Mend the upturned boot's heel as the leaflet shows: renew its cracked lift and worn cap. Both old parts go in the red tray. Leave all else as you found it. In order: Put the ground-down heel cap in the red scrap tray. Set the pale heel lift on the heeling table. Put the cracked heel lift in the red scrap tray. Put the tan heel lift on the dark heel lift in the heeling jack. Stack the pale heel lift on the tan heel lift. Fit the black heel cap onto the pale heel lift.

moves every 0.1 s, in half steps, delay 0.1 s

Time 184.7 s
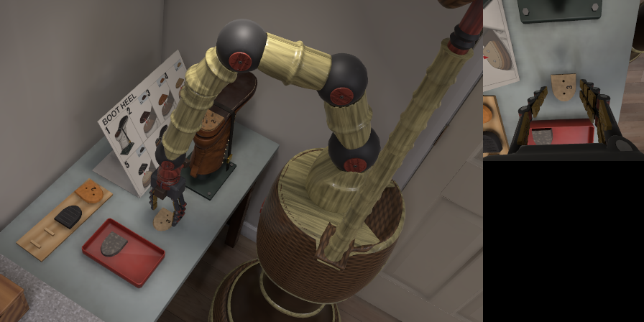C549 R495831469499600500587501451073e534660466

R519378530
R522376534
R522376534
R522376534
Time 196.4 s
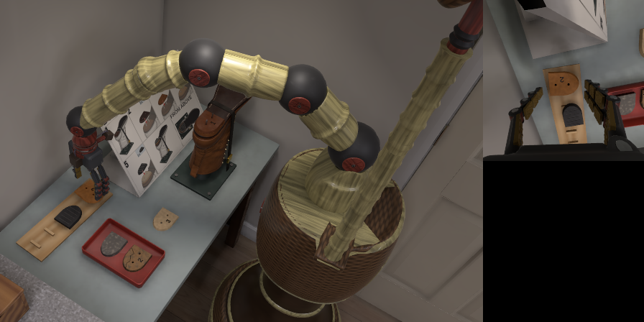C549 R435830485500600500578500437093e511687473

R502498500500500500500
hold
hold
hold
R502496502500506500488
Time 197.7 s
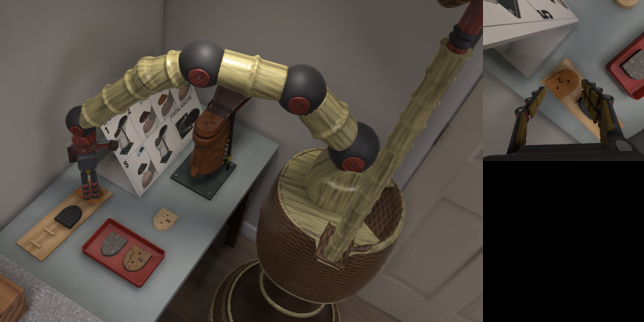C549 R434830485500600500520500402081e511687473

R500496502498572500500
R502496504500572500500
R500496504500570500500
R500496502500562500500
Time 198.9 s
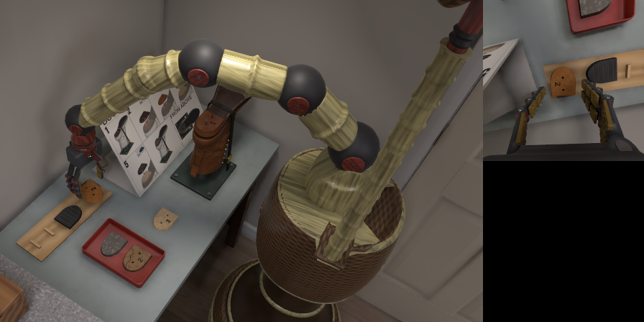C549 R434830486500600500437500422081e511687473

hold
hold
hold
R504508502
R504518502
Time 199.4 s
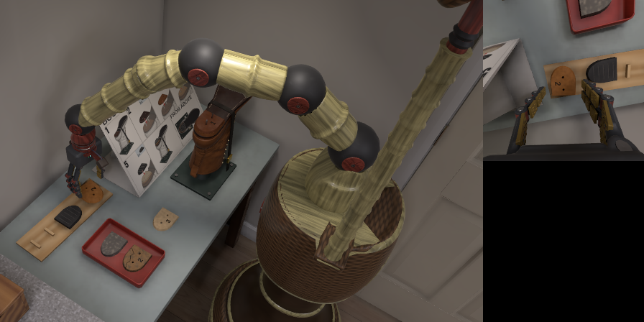C549 R434829486500600500437500422081e511688473

R504530502
R500532502500498502500
R502526502
R502514500
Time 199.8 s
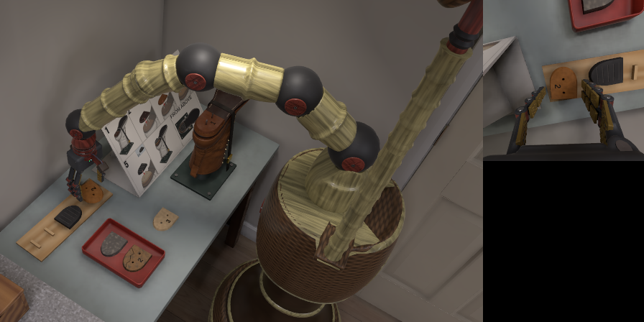C549 R434836486500600500438500422081e509692474

hold
hold
hold
R502496502500500500460
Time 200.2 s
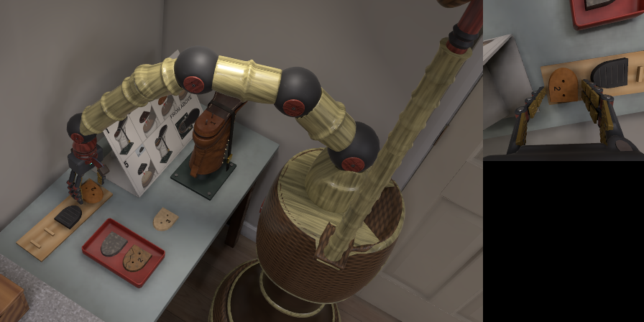C549 R434838486500600500438500422081e509693474

R502496502500500500460
R502496502500500500460
hold
R502496500500500500460
R502496500500500500460
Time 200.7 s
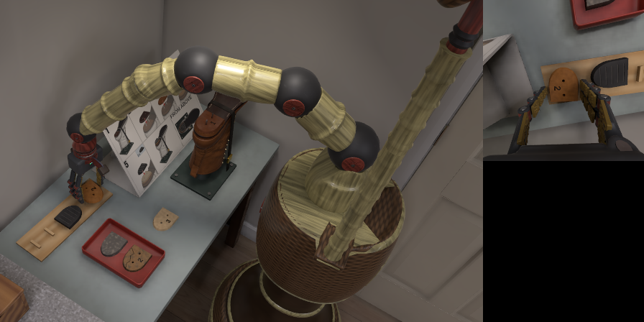C549 R434838486500600500438500422067e509693474

R504496500500500500490
R504496500500500500490
R502496502500500500490
hold
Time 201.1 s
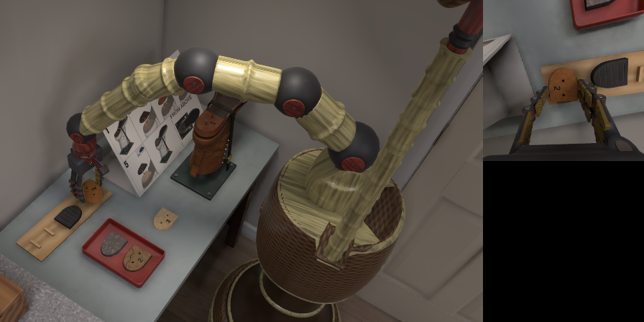C549 R434838486500600500438500422064e509693474

hold
hold
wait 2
R504484500
R504468500
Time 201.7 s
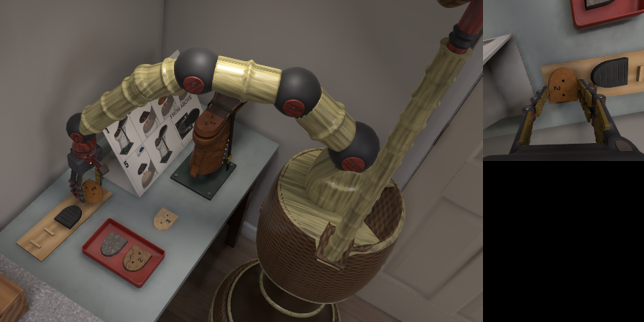C549 R434837486500600500438500422064e509693474

R502442500
R504418500
R502390500
R502374500
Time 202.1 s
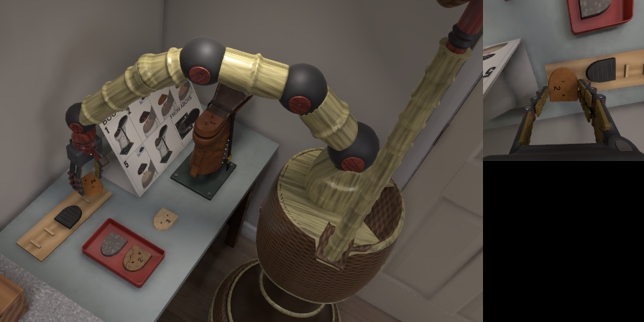C549 R434822486499600500438500422064e514681473

R502366502
R504364502
R504364502
R506364501498502498500
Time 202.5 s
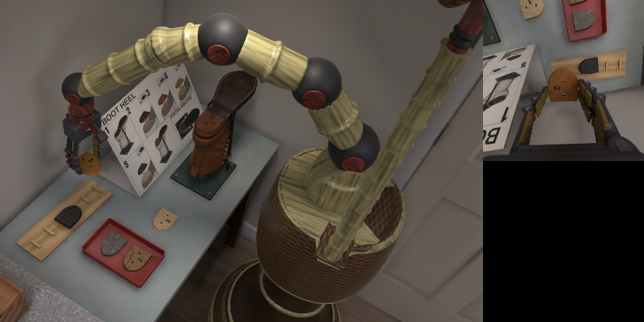C549 R434794486499600501438500422064e522665472

R515366505498506498500
R527366509500512498500
R546374515500520498500
R562382520500528498500
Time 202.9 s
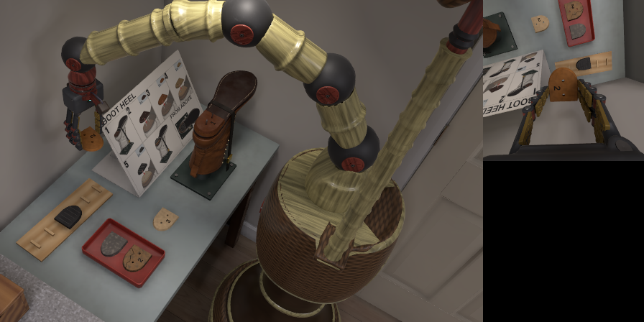C549 R439768488499600500431500427064e534650471

R581398528500536498500
R598414534500544498500
R612436539498552498500
R621454540498556498500
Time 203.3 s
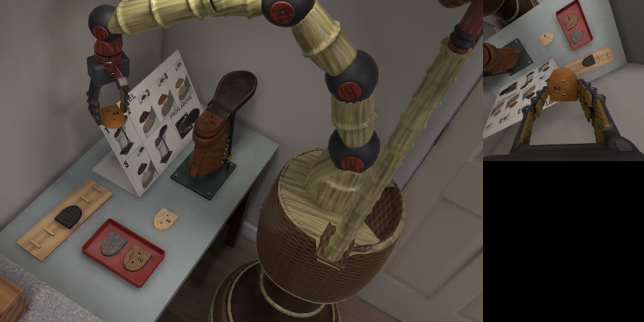C549 R458750494499600500413499451064e553635471

R625474542500558496500
R627486544500558496500
R627494544500558496500
R629496543500560498500
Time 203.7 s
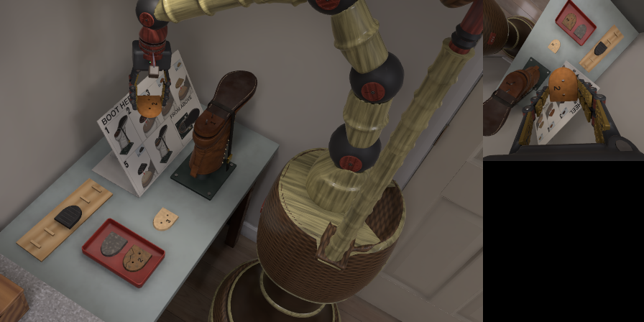C549 R483747502499600499401499490064e572627471

R629498543500560498500
R629498543500558496500
R619498540500554496500
R604500536502550496500
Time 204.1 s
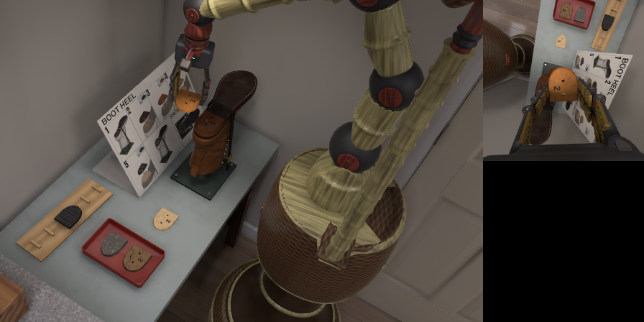C549 R509747511499600499405499530064e589622469

R579512526502538498500
R554528519502526498500
R527550509
R511564505500504498500
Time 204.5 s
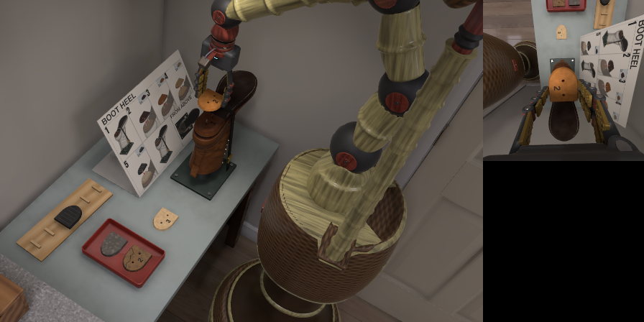C549 R521752515500600500413500549064e593622468

R504562502
R504548500
R504530500
R504516500
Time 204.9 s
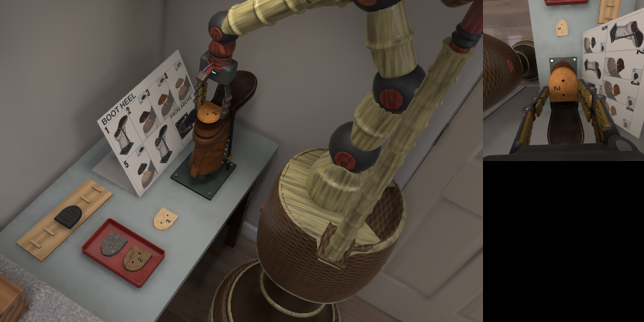C549 R521764515500600500413500549064e587625472

R504504500
hold
hold
hold
R500502500
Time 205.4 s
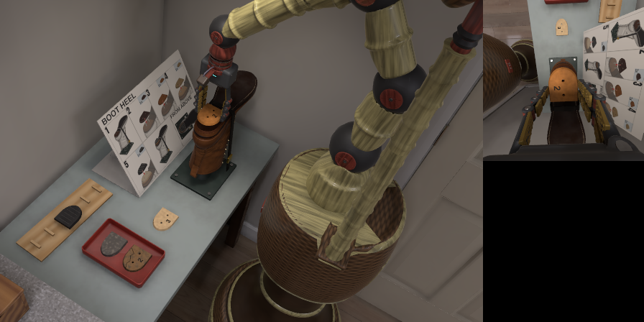C549 R521765515500600500413500549064e587625472

R500506500
R500510500
R502514500
R504518500
